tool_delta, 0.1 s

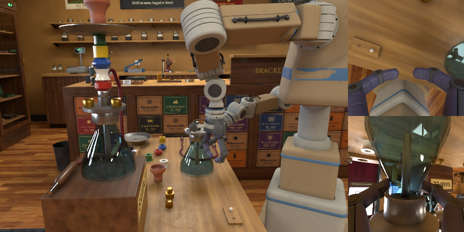R 92 342 989, -76 46 -45, 50 0 -86, 48, tips 0 -33 146, 0 32 146. L 127 331 788, 1 100 3, -41 -2 91, 21, tips 0 19 130, 0 -19 131. Base. Camera 462, 0 22 97, 100 1 0

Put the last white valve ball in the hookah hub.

R500500501500500500485t500529490i500460483 L503447532501500494501t500500500i500500500 B500500500
